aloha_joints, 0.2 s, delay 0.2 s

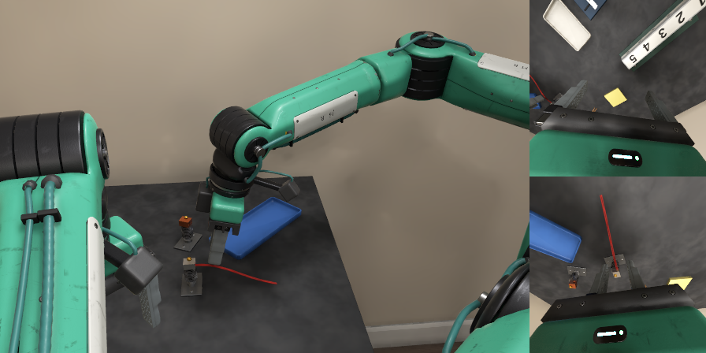R joints 98 -9 -98 75 -88 73 -145, 561 230 92, 14 17 -97, -76 65 0, 34. L joints 5 88 19 118 100 -112 30, 398 500 215, 0 0 -100, 0 100 0, 110. Torso joints 527. Camera 45 606 603, 63 -59 -51, -69 -73 0
[0.086, 1.541, 0.337, 2.060, 1.752, -1.957, 0.522, 1.00, 1.703, -0.152, -1.707, 1.304, -1.533, 1.266, -2.535, 0.31, 0.527]

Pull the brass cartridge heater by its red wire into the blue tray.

[0.086, 1.541, 0.338, 2.060, 1.751, -1.957, 0.523, 1.00, 1.657, -0.174, -1.732, 1.245, -1.551, 1.239, -2.585, 0.25, 0.527]
